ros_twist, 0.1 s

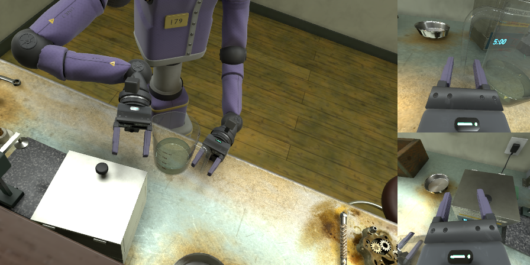R 396 -238 226, 90 -36 -25, -34 -93 11, 50. L 398 -48 55, 61 -79 0, -79 -61 0, 38. Camera 754 -333 802, -49 34 -80, 39 91 15

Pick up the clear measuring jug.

right_twist: {linear: {x: -0.124, y: -0.103, z: -0.046}, angular: {x: 0.01, y: -0.69, z: -0.37}}
right_gripper: {position: 0.050}
left_twist: {linear: {x: -0.004, y: 0.001, z: 0.002}, angular: {x: 0.00, y: 0.00, z: 0.00}}
left_gripper: {position: 0.038}
